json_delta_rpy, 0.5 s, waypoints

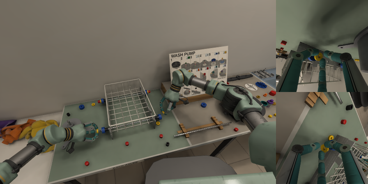R 537 -13 916, -35 32 -88, -19 89 41, 19, tips 0 -15 144, 16 7 145, -18 8 146. L 434 411 908, 46 -52 -72, 20 85 -49, 18, tips 0 14 145, 18 -8 145, -17 -8 145. Base. Camera 42 176 1571, 72 -3 -69, -6 -100 -2

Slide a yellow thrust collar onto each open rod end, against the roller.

{"right": {"position": {"x": -23.8, "y": 3.4, "z": -10.0}, "rotation": {"roll": 10.0, "pitch": 11.9, "yaw": -15.3}, "grip": 0.04, "thumb": {"thumb_x": 0.0, "thumb_y": 0.1, "thumb_z": 0.0}, "index": {"index_x": -5.8, "index_y": -0.7, "index_z": -1.5}, "middle": {"middle_x": 6.1, "middle_y": -1.5, "middle_z": -2.1}}, "left": {"position": {"x": -0.8, "y": 0.9, "z": -0.5}, "grip": 0.02, "thumb": {"thumb_x": 0.0, "thumb_y": -0.1, "thumb_z": 0.0}, "index": {"index_x": -5.0, "index_y": 1.0, "index_z": -2.1}, "middle": {"middle_x": 5.6, "middle_y": 1.0, "middle_z": -2.0}}, "base": {"forward": -0.2, "left": 0.2, "turn_left": 0.0}}
